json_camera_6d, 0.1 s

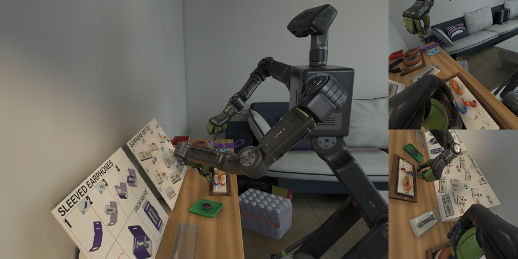R 102 47 1525, -30 91 30, -70 0 -71, 0, tips 21 44 80, 17 47 124, 6 44 75, -10 41 66, -22 39 60. L 82 215 1292, 44 87 21, -24 34 -91, 6, tips 17 -32 106, 18 -62 107, 6 -43 74, -10 -40 66, -21 -39 59. Base. Camera 567, -3 -97 -25
{"right": {"position": [0.102, 0.047, 1.525], "rotation": [0.643, 0.424, -0.638, -0.704, 0.000, -0.710], "gripper": 0.000, "thumb": [0.021, 0.044, 0.080], "index": [0.017, 0.047, 0.124], "middle": [0.006, 0.044, 0.075], "ring": [-0.010, 0.041, 0.066], "little": [-0.022, 0.039, 0.060]}, "left": {"position": [0.082, 0.215, 1.292], "rotation": [0.862, -0.352, -0.364, -0.244, 0.342, -0.908], "gripper": 0.006, "thumb": [0.017, -0.032, 0.106], "index": [0.018, -0.062, 0.107], "middle": [0.006, -0.043, 0.074], "ring": [-0.010, -0.040, 0.066], "little": [-0.021, -0.039, 0.059]}, "base": [0.000, 0.000, 0.000]}

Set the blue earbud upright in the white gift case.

{"right": {"position": [0.102, 0.047, 1.525], "rotation": [0.643, 0.424, -0.638, -0.704, 0.000, -0.710], "gripper": 0.000, "thumb": [0.021, 0.044, 0.080], "index": [0.017, 0.049, 0.125], "middle": [0.006, 0.043, 0.075], "ring": [-0.010, 0.040, 0.066], "little": [-0.022, 0.039, 0.060]}, "left": {"position": [0.082, 0.233, 1.299], "rotation": [0.856, -0.340, -0.389, -0.272, 0.345, -0.898], "gripper": 0.001, "thumb": [0.018, -0.036, 0.104], "index": [0.019, -0.057, 0.105], "middle": [0.006, -0.043, 0.073], "ring": [-0.010, -0.040, 0.065], "little": [-0.021, -0.039, 0.058]}, "base": [0.000, 0.000, 0.000]}
